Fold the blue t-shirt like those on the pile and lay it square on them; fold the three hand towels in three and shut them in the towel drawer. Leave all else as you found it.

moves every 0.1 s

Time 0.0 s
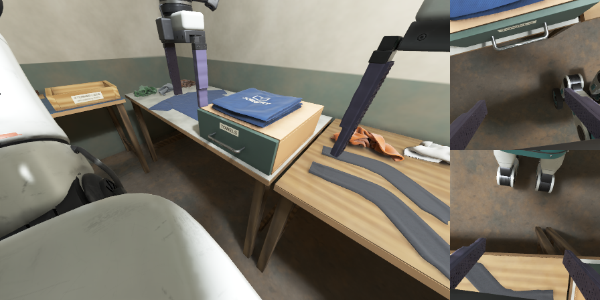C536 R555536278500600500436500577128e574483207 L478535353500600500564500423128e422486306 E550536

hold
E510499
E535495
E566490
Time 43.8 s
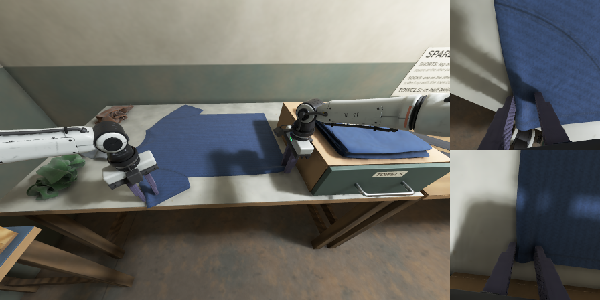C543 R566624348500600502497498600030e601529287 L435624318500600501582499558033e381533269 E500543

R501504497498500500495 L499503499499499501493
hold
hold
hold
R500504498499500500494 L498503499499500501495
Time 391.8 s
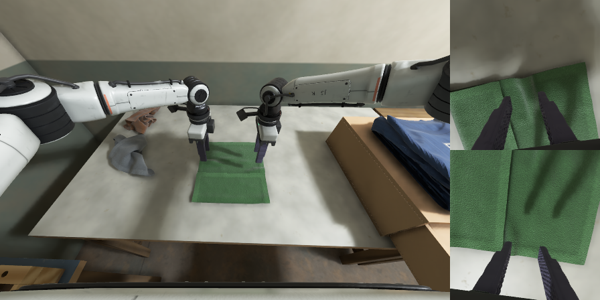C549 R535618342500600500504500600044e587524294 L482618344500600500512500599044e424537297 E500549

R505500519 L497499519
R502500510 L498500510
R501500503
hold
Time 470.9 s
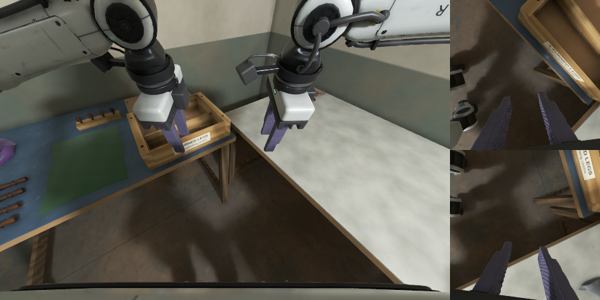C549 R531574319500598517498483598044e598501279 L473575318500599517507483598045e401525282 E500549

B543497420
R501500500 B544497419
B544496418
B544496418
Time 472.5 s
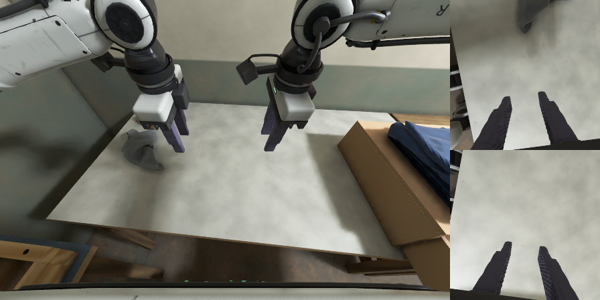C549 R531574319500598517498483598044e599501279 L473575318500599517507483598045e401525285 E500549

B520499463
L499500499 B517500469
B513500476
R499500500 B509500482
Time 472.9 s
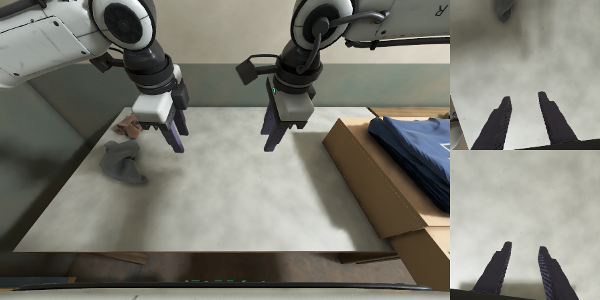C549 R531575319500598517498483598044e600501279 L473575318500599517507483598045e402525286 E500549

R499500500 B506500489
B503500495
hold
hold
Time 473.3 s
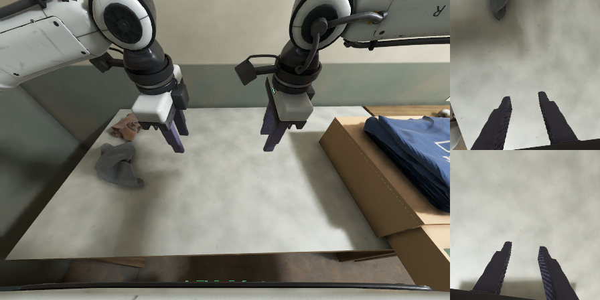C549 R530575319500598517498483598044e600501279 L473575318500599517507483598045e402525288 E500549

hold
hold
L494502500500503500500
L487504500499507501500
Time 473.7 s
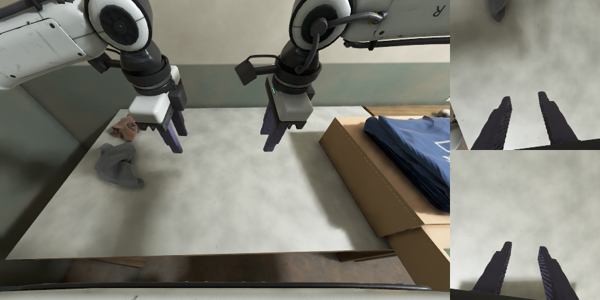C549 R530575319500598517498483598044e600501279 L471575318500599517510483598045e401525287 E500549

L480506500498511502500
L475507500498513502500
L474508501499514502500
L474509501498515502500
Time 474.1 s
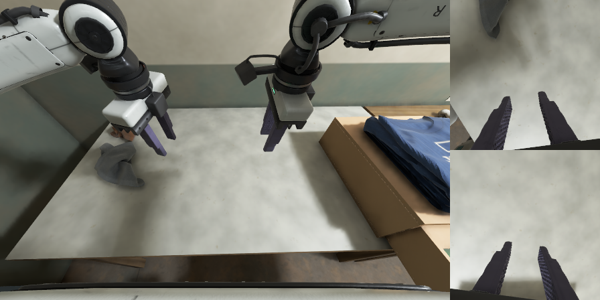C549 R530575319500598517498483598044e600501279 L461579318501599514531486594045e393529282 E500549

L475510500498515502500
L476510500498514502500
L477510500498514502500
L478510501498514502500
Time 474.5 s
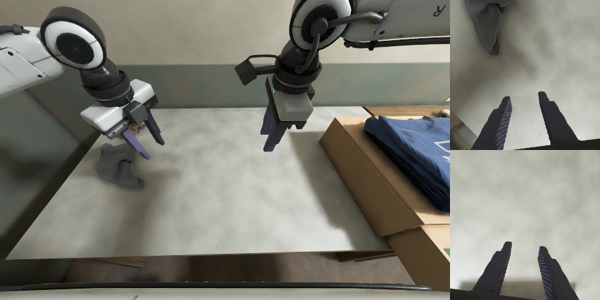C549 R530575319500598517498483598044e600501279 L450583318501599511551490585045e386532276 E500549

L479511501499514502500
L480512501499515502500
L481512500498515502500
L482512500498514502500
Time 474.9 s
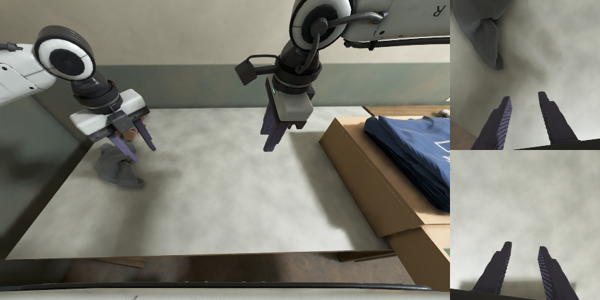C549 R530575319500598517498483598044e600501279 L441588318501600509569493572045e381535270 E500549

L483512501498514502500
L483513501498514501500
L483513500499515500500e492502490
L484514500499515501500e493501490
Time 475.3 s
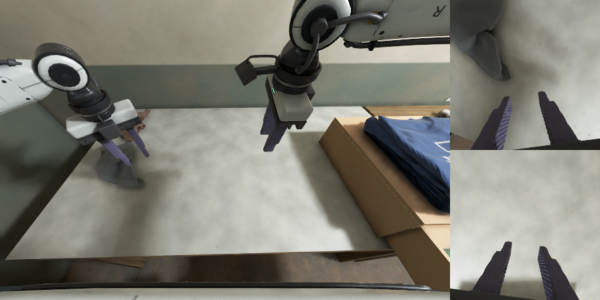C549 R530575319500598517498483598044e600501279 L433594319501600506584496554045e378537266 E500549

L485514500499514501500
L486515500498514501500
L486515501498515501500
L487516501499515500500
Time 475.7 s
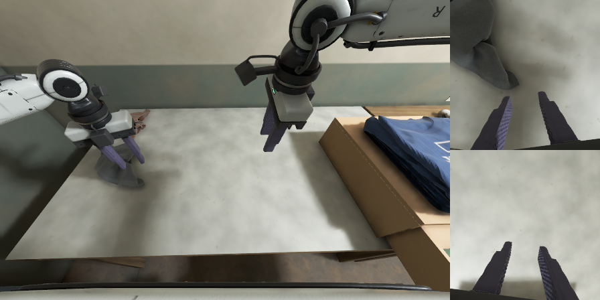C549 R530575319500598517498483598044e600501279 L427601319501600503594498534045e376539263 E500549

L487516500499514500500
L488516500499514501500
L489517501499515501500
L490517501499514501500
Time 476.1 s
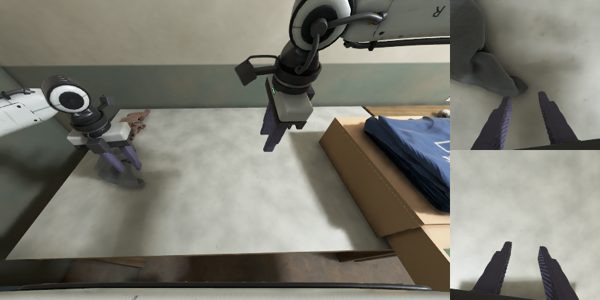C549 R530575319500598517498483598044e600501279 L422609319501600501599499512045e374541260 E500549

L492514500499511501500
L495509500499508500500
L498505500499504500500
hold
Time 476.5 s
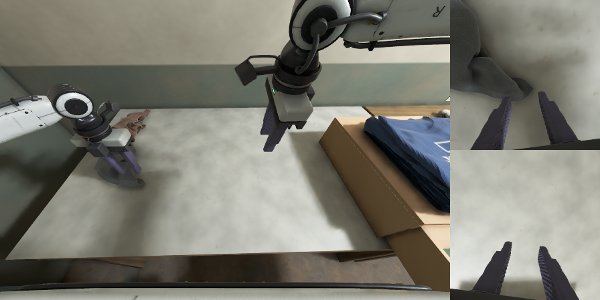C549 R530575319500598517498483598044e600501279 L420612319500600500600500502045e374542260 E500549

L500500500
hold
L500500500
L500503500
L501508500500500500497
L501513500
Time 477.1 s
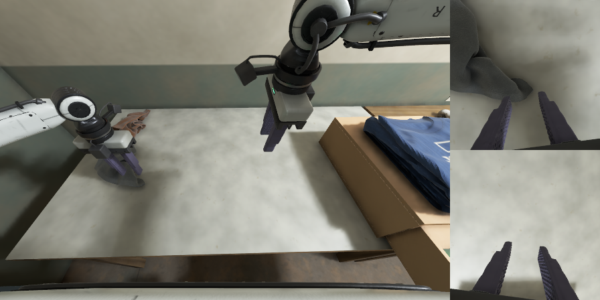C549 R530575319500598517498483598044e600501279 L420614319500600500600500502045e374543260 E500549

L501515500
L502516499
L502517500501500500497
L501517500
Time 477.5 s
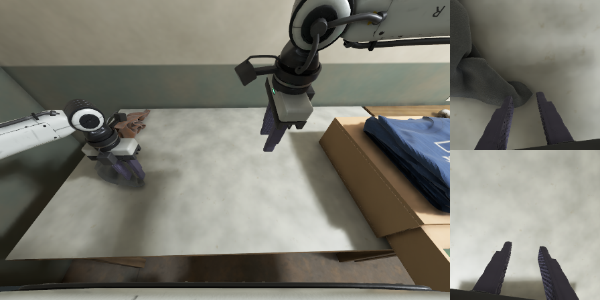C549 R530575319500598517498483598044e600501279 L421622319500600500600500502039e375545260 E500549

L501516500
L500516500
L500517500e502501503
L500517500e502502503
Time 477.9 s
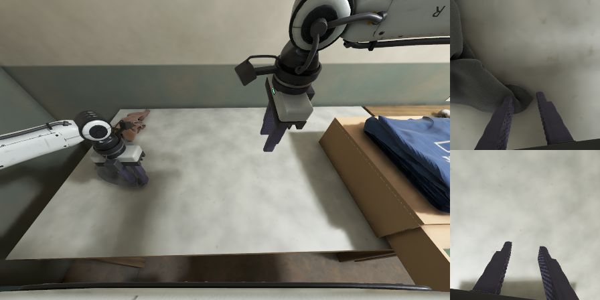C549 R530575319500598517498483598044e600501279 L421630319500600500600500502039e375547261 E500549

L500515500500500500500
L500513499
L500509500
L500506499
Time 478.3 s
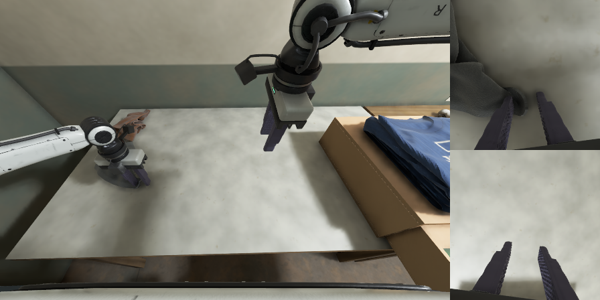C549 R530574319500598518498482598044e600501279 L421633319499600500600501502039e376548262 E500549

L500506499
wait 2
L499506499499500499494
L499505499499500499490
L498505499
L497506499499501499485
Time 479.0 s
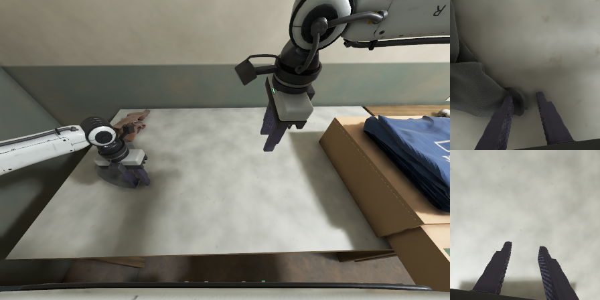C549 R530575319500598517498483598044e600501279 L421633319499600500600501502037e376548262 E500549

L497506499
L499505498499500498495
hold
L499506498499500499494
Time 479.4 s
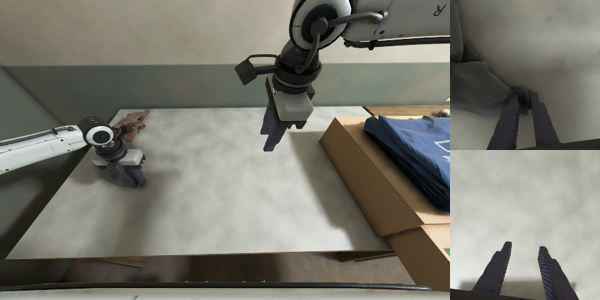C549 R530575319500598517498483598044e600501279 L419633319499600500600501502019e375548261 E500549

L498506498
L498506498499500499496
hold
L498506498499500499497
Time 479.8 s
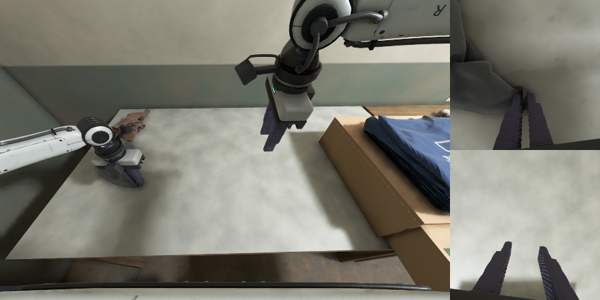C549 R530575319500598517498483598044e600501279 L419633319499600501600501502010e375548261 E500549

hold
L498506498
L497506498
L496506498
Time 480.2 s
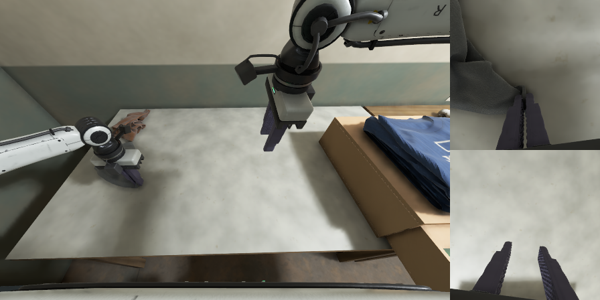C549 R530575319500598517498483598044e600501279 L418633319500600501600500502005e375548260 E500549

hold
hold
hold
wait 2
R500500501500501501500 L498497498500500500500
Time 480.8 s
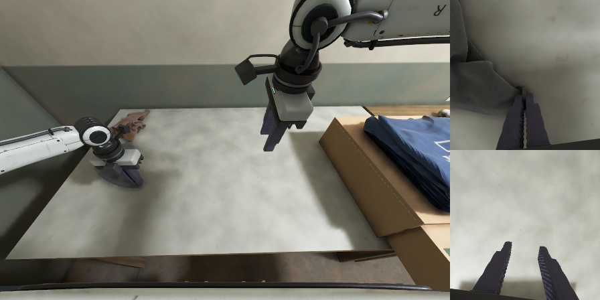C549 R530575319500598517498483598044e600501279 L418633319500600501600500501005e375548260 E500549

R500499502501503501497 L498487498501500500500
R501497503502504502500 L500474500502500500500
R503496504503505503500 L503463501503500500500
R503496505503505504497 L504460502504500501500
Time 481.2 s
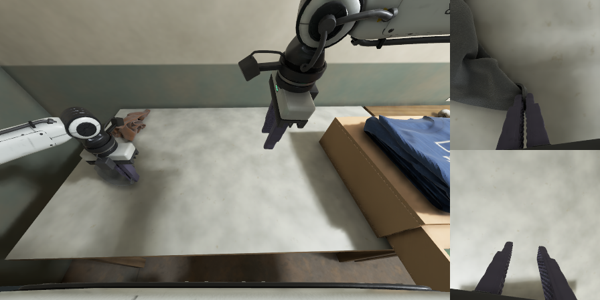C549 R531574320498598520503481598041e602501278 L418625319500600503600500501005e373545257 E500549

R503496505503505504500 L504460502504500501500
R502495506504505505500 L504461502504500500500
R502495506505505506500 L505461503505500500500e497488496
R503494506505505507500 L506461505506500500500e498486498
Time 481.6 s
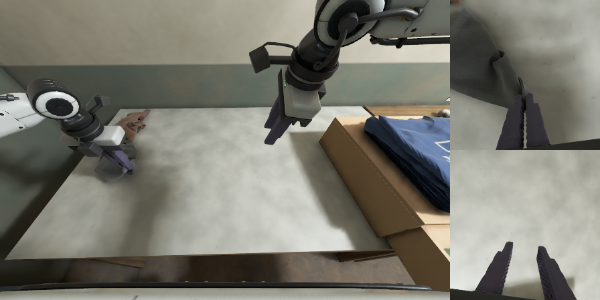C549 R532572322493596525513475596040e606502275 L420607320500599511600500501005e372540255 E500549

R503494507505505508500 L507462506507500500500
R503494508506505508500 L508462508507500500500
R503493509506505508500 L509461510507500500500
R503492509505505509500 L510462512507500500500
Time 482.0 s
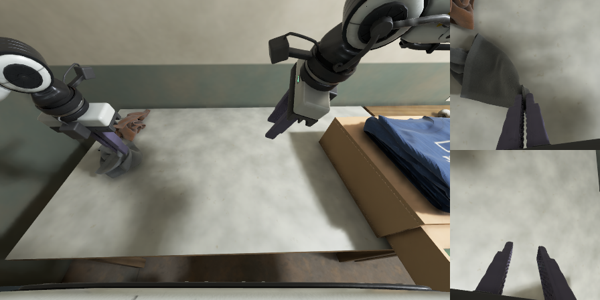C549 R534568326483592536525469592040e613504270 L424587324500597523600500501005e372535256 E500549

R503493509505504509500 L510462513507500500500
R502493510506504508500 L511462513507500500500
R502492510506505508500 L512463514507500500500
R501492509506505508500 L512464514507500500500
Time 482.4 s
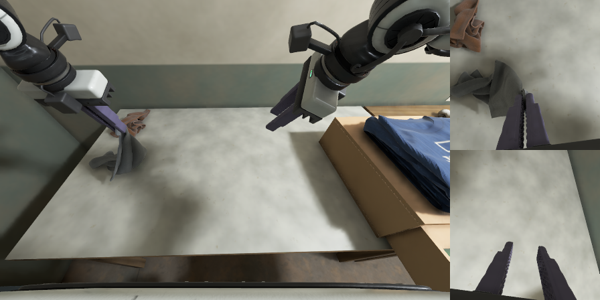C549 R535565331474586545536465587040e619508266 L429570329500594533600500502005e375531261 E500549

R501492509506505508497 L512464514508500500500e509484511
R501493508505504509500 L513464515508500500500
R500493508505503509500 L513464515508500499500
R500493508505503510500 L513465515507501498500
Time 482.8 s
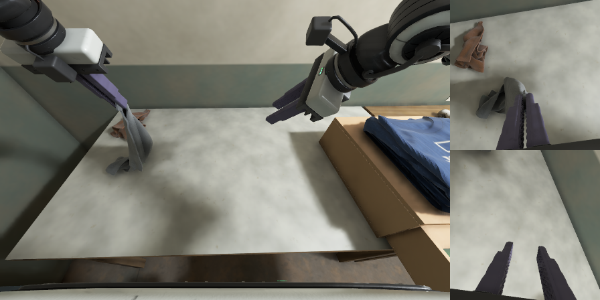C549 R535562334467578554546464581037e623512262 L434554336500590544600499501005e379525266 E500549

R499492508504502510500 L514465516507501498500
R499492508504502510500 L516466517508500498500
R499493508504502510500 L516466518508500498500
R499492507504502510500e507506491 L517466518508501498500
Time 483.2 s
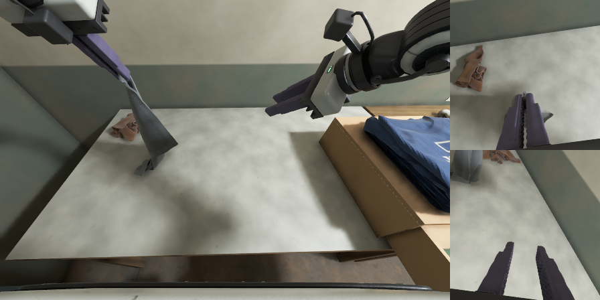C549 R535558338457568560554466577037e627516258 L441539343503584553600496500005e385520272 E500549

R499492507503502510500 L518466519508501497500
R499492507504502510500 L518466519508500497500
R499493508504502510500 L518467520508500498500
R498493507504502510500 L520468520508501498500e516485508
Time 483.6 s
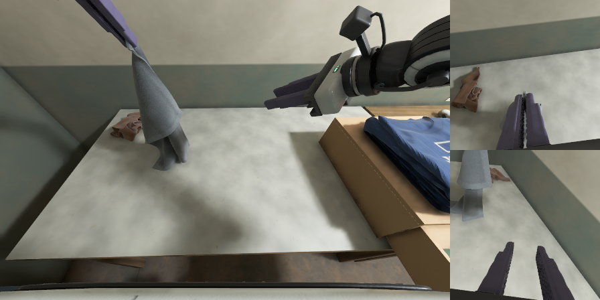C549 R534555341450557565561471574037e630520255 L449524352507578563600492499005e392514277 E500549

R498493507504503510497 L520468521508501497500
R498492507504503510500 L520469521508500497500
R498492507504502510500 L521469521508500498500
R498493507504502510500 L521470521508501498500
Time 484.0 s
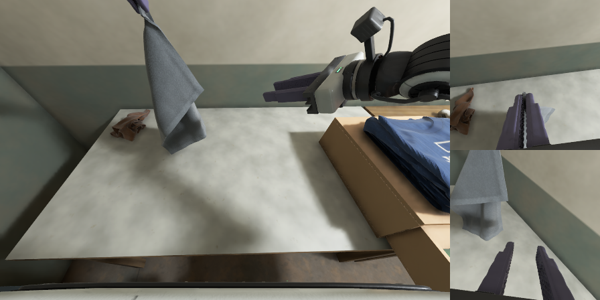C549 R533551344445545570568476569037e632523253 L458510361510570571599489497005e401508281 E500549

R498494506504502511500 L522470520508501497500
R498493507504501512500 L522472520508501497500
R498493507505501513500 L523472520507501497500
R497493507505501514500 L524473521507501496500
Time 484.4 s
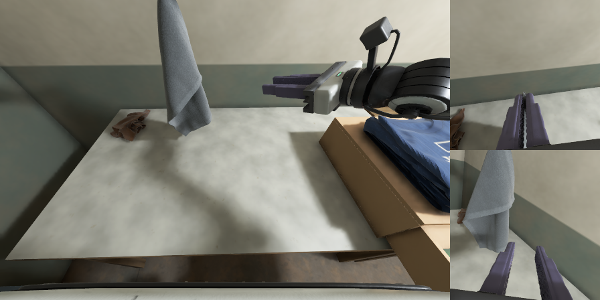C549 R532549348439530574573485566034e633529252 L468497370514562577599485494005e411503284 E500549

R497493506505500515500 L525474521507501496500
R497494506505500514500 L525475521507502496500e525489504
R496494505505500513500 L525475521506502496500e525489501
R496494504504500511500 L521480517505501496500
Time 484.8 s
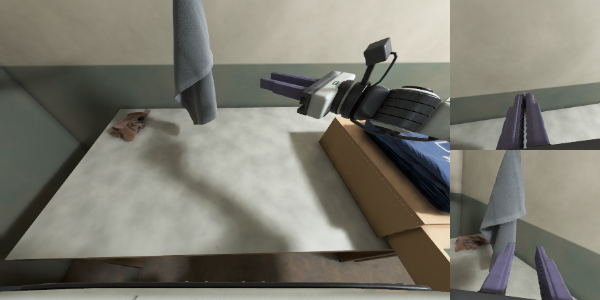C549 R531546350435511575575496566034e633539252 L479486380519554582597480490005e423498286 E500549

R498496504503500508500 L515486512504500497500
R500498502502500505500 L507493506503500499500
L502498502
hold
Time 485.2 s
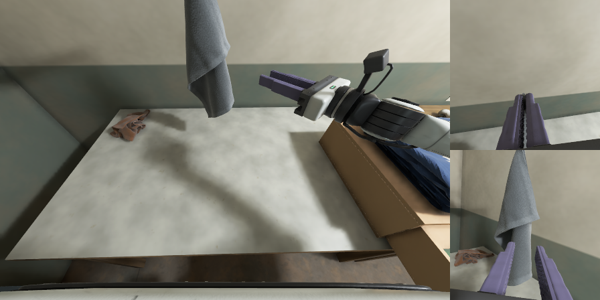C549 R530545351434504575575500566034e633546252 L484482383521551584597478489005e428496287 E500549

hold
hold
hold
hold
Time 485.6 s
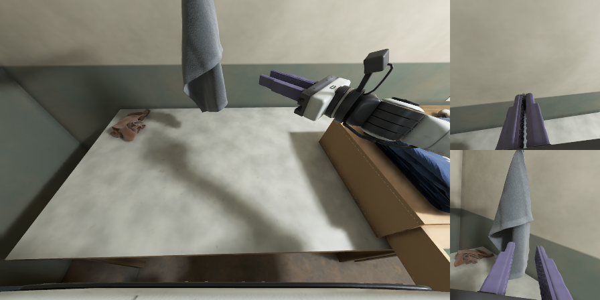C549 R530545351434504575575500566034e633546252 L484482383521550584597478489005e428497287 E500549

hold
hold
E502495
E508476
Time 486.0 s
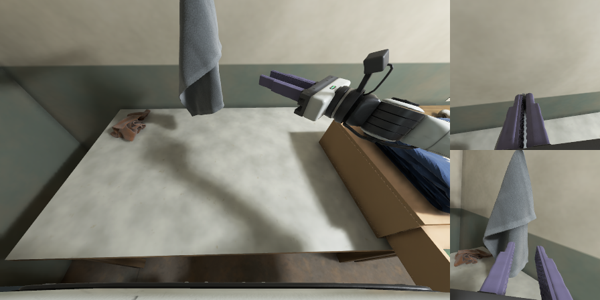C548 R531545351435504576576500565034e633546252 L484482383521550584597478489005e428497287 E500548

E516451
E521434
E520440
hold
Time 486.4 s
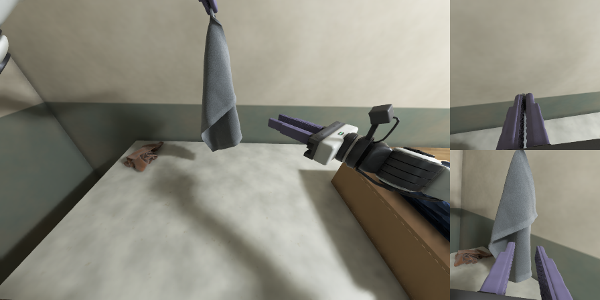C535 R540550346441504580580500559034e634552240 L496488382527550582596478482005e433502290 E504535

hold
hold
hold
hold
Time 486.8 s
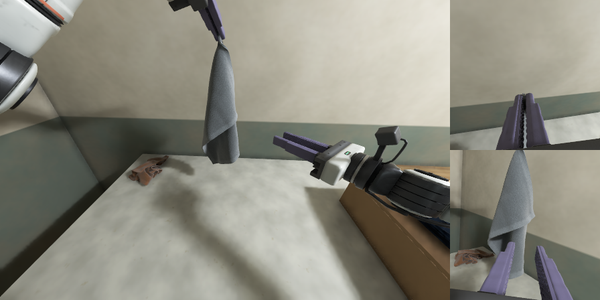C532 R543552345442504582582500558034e635553237 L499490382529550581595478480005e434504291 E506532

hold
hold
hold
hold
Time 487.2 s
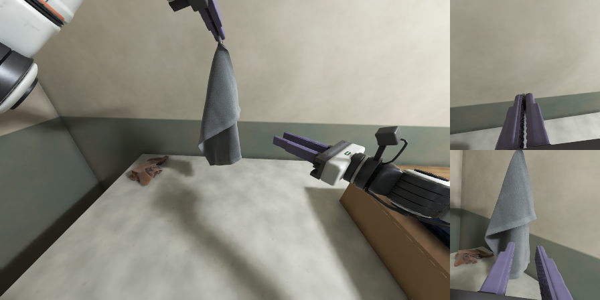C532 R543552345442504582582500558034e635553237 L499490382529550581595478480005e434504291 E506532

hold
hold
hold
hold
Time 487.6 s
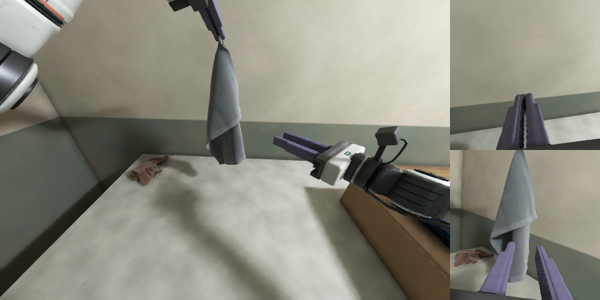C532 R543552345442504582582500558034e635553237 L499490382529550581595478480005e434504291 E506532

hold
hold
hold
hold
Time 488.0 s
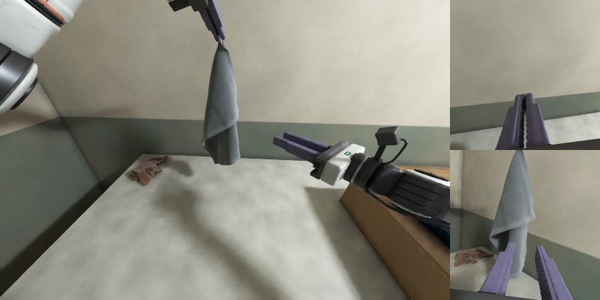C532 R543552345442504582582500558034e635553237 L499490382529550581595478480005e434504291 E506532

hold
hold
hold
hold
